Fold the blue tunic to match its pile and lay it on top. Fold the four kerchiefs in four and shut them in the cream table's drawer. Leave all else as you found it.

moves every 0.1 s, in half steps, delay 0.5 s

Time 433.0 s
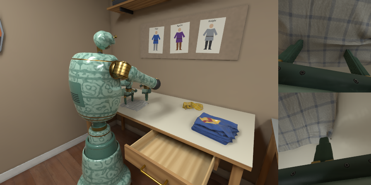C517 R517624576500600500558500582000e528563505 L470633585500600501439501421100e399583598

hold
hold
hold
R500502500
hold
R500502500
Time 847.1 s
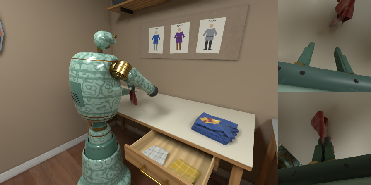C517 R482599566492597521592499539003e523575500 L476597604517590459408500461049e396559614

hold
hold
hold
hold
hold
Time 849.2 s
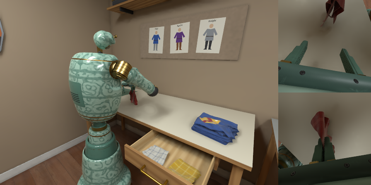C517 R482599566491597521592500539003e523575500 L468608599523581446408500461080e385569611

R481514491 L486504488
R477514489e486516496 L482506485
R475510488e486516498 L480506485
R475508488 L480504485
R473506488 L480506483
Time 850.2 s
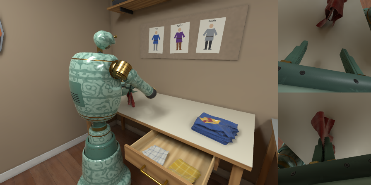C517 R474604563492597521592500538003e519579499 L462611594523581446408500461080e378571610

hold
hold
hold
L508504497498500498503
L519508493498500498507
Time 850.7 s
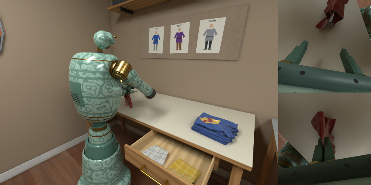C517 R469605561492597521592500538003e518580500 L458612591523581446408500461080e374571609

L532512490498500498500
L542516492498500498505
L544518490496500497500
L544518490496500497505
L544518490496500497500
L542518488499500496503
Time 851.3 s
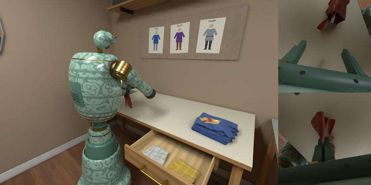C517 R469605561492597521592500538003e518580500 L461613590523580445408500461087e377573608

L540518485499500496500
L538520485496500497500
L535522479497500495500
L528524472e520524475
L525526469501498496500
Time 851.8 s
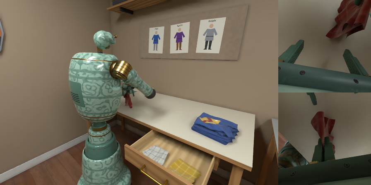C517 R470605561492597521592500538003e518580500 L472618588524578442408501462097e387577606

L523524469499498496500
L520520473499500496500
L513514482
L505506491500500498500
R498500500
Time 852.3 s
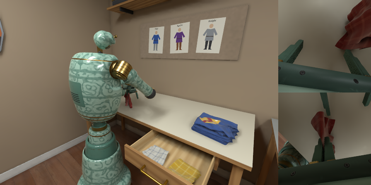C517 R470605561492597521592500538003e518580500 L482624582527575440407503462100e396581600

hold
hold
hold
hold
L500500500
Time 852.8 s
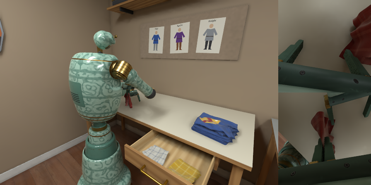C517 R470605561492597521592500538003e518580500 L486629576529574439408505462100e399585596

L500502500
L500504498
L500504498
L500504500
L500504500
L498504500
L498504500
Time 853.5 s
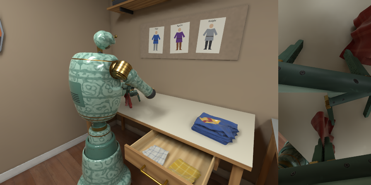C517 R469605561492597521592500538003e518580500 L486629576529574439408505462100e399585596

L500504500
L500500500
hold
hold
hold
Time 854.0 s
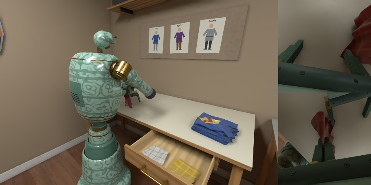C517 R469605561492597521592500538003e518580500 L486630576529574439408505462100e399585595

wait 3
R496500497
R492500497
R487502494
R485502492
R483504492500498502500
R483504492497498504500
R483506492497500508500
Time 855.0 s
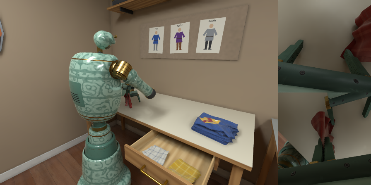C517 R469605561492597521592500538003e518580500 L486630576529574439408505462100e399585595

R483506494497500508500
R487506494497500508500
R490504497
R494502497
hold
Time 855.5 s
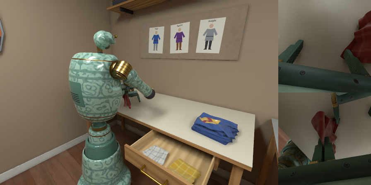C517 R465606559490597520592502539003e517581500 L486630576529574439408505462100e399585595

hold
hold
R496500497497500506500
R492500497496500512500
R496498497497500510500
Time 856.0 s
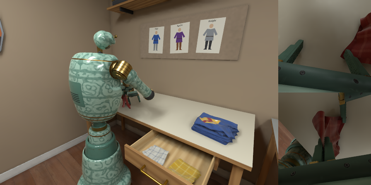C517 R462608558485597518592506539003e516583500 L486630576529574439408505462100e399585595

R502494498
R506490503
R508490503500500498500
R508492503e499496504
R506494503500500498500
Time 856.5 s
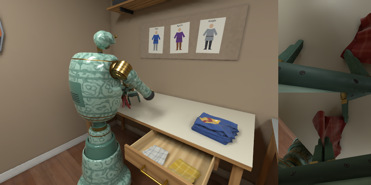C517 R461608558482597517592511539003e516583499 L486630576529574439408505462100e399585595

R502496500
hold
hold
R500496500502500498500 L497492506
R500494500 L492484515
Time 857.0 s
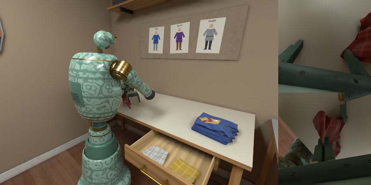C517 R463606558481597516592512538003e517582499 L486630577529574439408505462100e399585595

R500492500501500496500 L485476522502498500500
R500492500501500496500 L476474527504498501497
R500490500501500496500 L468474528504500503500
R502490500501500496500 L462476527501500504496
R502490500501500496500 L460476525501500504500
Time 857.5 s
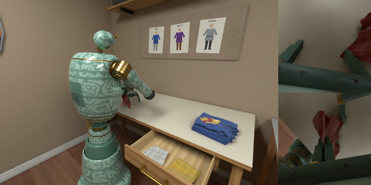C517 R463605558482597517592510538003e517582500 L486630577529574439408505462100e399585596

R502490500 L460478525503502505500
R502490500500500498500 L460478525
R504490501501500496500 L460478523502500502495
R502490500499500496500 L459476518503500505500
R500490500499500496500 L458476514503500505496
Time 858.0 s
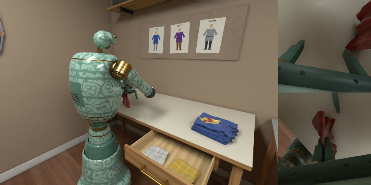C517 R464603559486597518592506538003e518578502 L478623585528576442408504461094e390580602

R502490500499500496500 L456476508
R502488500499500496500 L456476500502500502497
R500486498499500496500 L456476498501500504500
R500486500 L456478496501500504500
R500490500498500498500 L464482497
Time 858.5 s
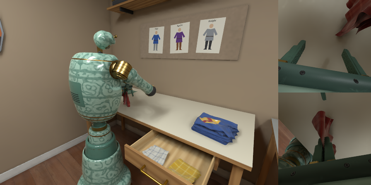C517 R464600559489598518592503538003e520574505 L467617591525579444408503461085e381575607

R500494500 L474486496500502502500
L486492498
R500498498 L496498499500500500497
L500500500500500500497
hold
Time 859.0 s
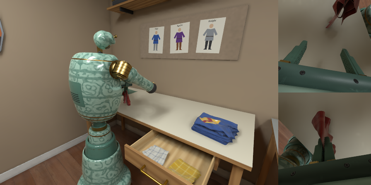C517 R465597559492598517592501538003e521570508 L455611591524581446408501461082e370571609

hold
hold
R500494500 L499492492494500497497
R500488500 L498482486487500494490
R500482500e501488508 L495474479479500491500
